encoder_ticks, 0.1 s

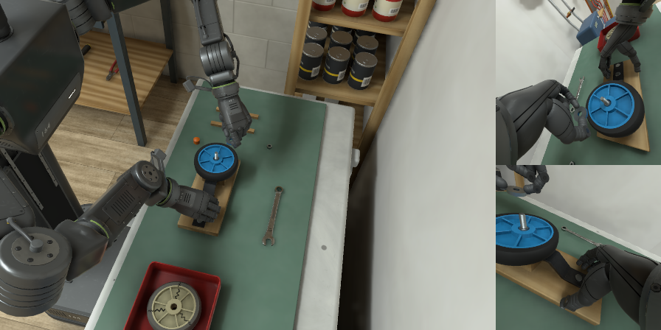R joints 94 40 -122 126 -154 54 -57, 454 -53 47, 1 37 -93, 100 -1 0, 65, tips 13 1 105, 18 78 105, 4 78 105, -11 79 102, -23 80 90. L joints 105 48 -115 115 77 -36 25, 495 91 129, 3 -4 -100, -64 77 -5, 11, tips 15 -22 91, 14 -54 93, 5 -37 53, -8 -35 48, -18 -34 43. Torso joints 724. Base. Camera 636 -547 886, -9 60 -79, 98 21 5
3123,2500,659,3485,301,2665,1396,65,13,1,105,18,78,105,4,78,105,-11,79,102,-23,80,90,3242,2593,744,3362,2924,1640,2330,11,15,-22,91,14,-54,93,5,-37,53,-8,-35,48,-18,-34,43,724,0,0,2048

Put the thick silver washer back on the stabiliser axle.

3118,2500,657,3474,311,2649,1394,65,13,1,105,18,78,105,3,79,105,-15,80,103,-23,80,90,3235,2562,763,3417,2838,1609,2461,0,15,-30,87,17,-43,87,5,-38,53,-8,-34,48,-18,-34,43,724,0,0,2048
